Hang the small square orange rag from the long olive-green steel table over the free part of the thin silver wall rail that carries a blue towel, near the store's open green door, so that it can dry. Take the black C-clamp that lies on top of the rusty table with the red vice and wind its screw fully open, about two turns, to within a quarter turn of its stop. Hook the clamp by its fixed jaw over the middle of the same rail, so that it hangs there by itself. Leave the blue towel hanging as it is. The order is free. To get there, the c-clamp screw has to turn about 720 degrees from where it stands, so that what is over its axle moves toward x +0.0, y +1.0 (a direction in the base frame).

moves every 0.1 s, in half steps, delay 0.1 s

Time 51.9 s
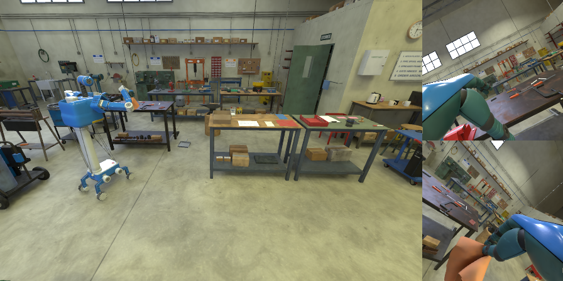C526 R214633893514591538533460585000t519538625i522553626m508548624e238645796 L083652968530577556506557418096t515512623i521394624m504394625e000623884

B504504497
B509509492
B515515487
B521522482
B526528477
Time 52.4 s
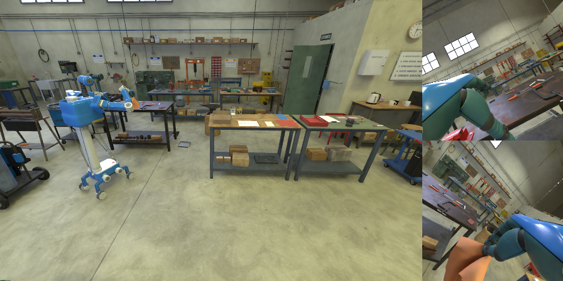C526 R215633896515591538536459584000t519538625i522553626m508548624e235645799 L087651975532577555503558418096t515512623i521394624m504394625e000623895

B532533473
B537537469
B541541465
B544545461
B548548459
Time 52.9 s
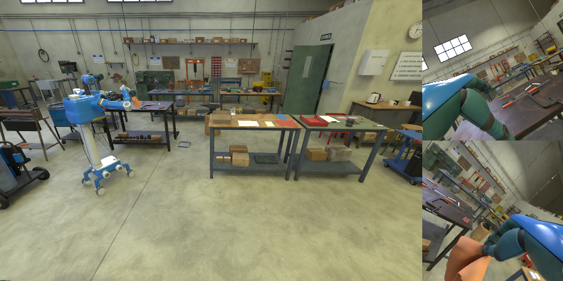C526 R216633907519591536544460580000t519538625i522552626m508548624e228645807 L096652999538577552495557418096t515512623i521394624m504394625e000623924

B552551456
B553551455
B554553454
B553553455
B553553455
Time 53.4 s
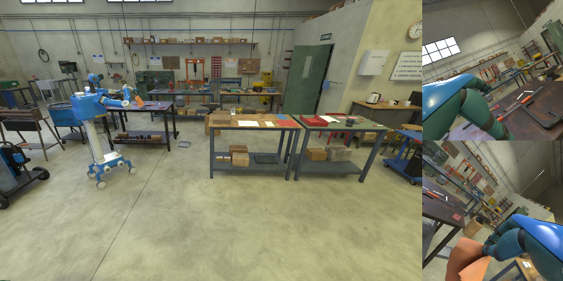C526 R223633925525591532557460571000t519538625i522552626m508548624e216645825 L121652999546577544481557420096t515512623i521394624m504394625e010623983

B552551456
B550549457
B547547459
B544544462
B540541466
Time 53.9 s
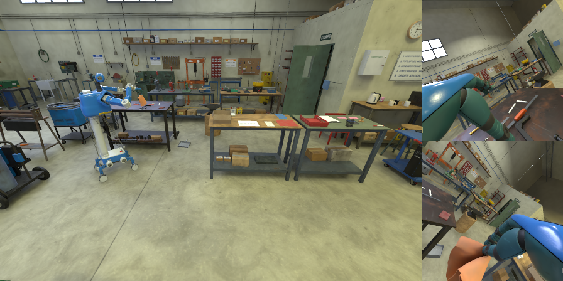C526 R230633938529592528566460563000t519538625i522552626m508548624e210645838 L144652999552577537470557423096t515512623i521394624m504394625e026623999

B536536469
B531531473
B526526478
B519520483
B513514488
